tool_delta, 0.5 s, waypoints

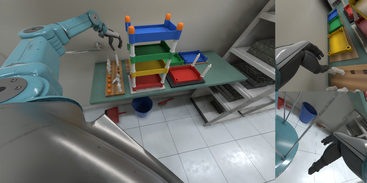R 210 857 -167, 6 100 1, 27 -2 96, 96, tips 15 -12 123, 21 106 124, 4 106 125. L -156 351 672, 1 100 7, -78 5 -63, 34, tips 16 -22 124, 21 -71 125, 4 -71 125. Base. Head 38 53. Camera 1343, 0 80 60, 100 0 0

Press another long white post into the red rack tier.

R500500500t500500500i500500500 L501521525499505505499t500501500m500500500 B500500500
